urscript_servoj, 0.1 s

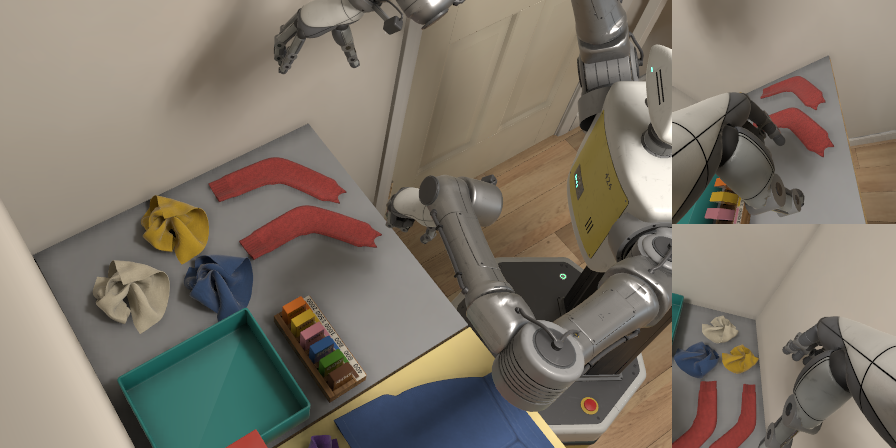R joints 154 40 -132 81 132 -56 48, 675 -78 485, 0 0 -100, 100 0 0, 104, tips 9 -10 133, 25 112 135, 7 113 135, -11 113 131. L joints 102 63 -83 123 -101 57 -125, 490 59 174, 0 0 -100, -82 57 0, 39, tips 12 -13 134, 16 -89 135, 7 -47 80, -11 -44 71. Torso joints 580. Base. Camera 738 868 1504, -7 -52 -85, -100 3 6
servoj([2.6800, 0.6908, -2.3028, 1.4201, 2.3117, -0.9815, 0.8393]) # right
rq_move(0) # right
set_thumb([0.009, -0.010, 0.133]) # right
set_index([0.025, 0.112, 0.135]) # right
set_middle([0.007, 0.113, 0.135]) # right
set_ring([-0.011, 0.113, 0.131]) # right
servoj([1.7792, 1.0964, -1.4427, 2.1473, -1.7619, 1.0005, -2.1791]) # left
rq_move(159) # left
set_thumb([0.012, -0.013, 0.134]) # left
set_index([0.016, -0.089, 0.135]) # left
set_middle([0.007, -0.047, 0.080]) # left
set_ring([-0.011, -0.044, 0.071]) # left
set_torso([0.580])
set_base([0.000, 0.000, 0.0000])

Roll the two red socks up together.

servoj([2.6795, 0.6913, -2.3028, 1.4197, 2.3119, -0.9828, 0.8384]) # right
set_index([0.016, -0.090, 0.135]) # left
set_base([0.000, -0.001, -0.0011])
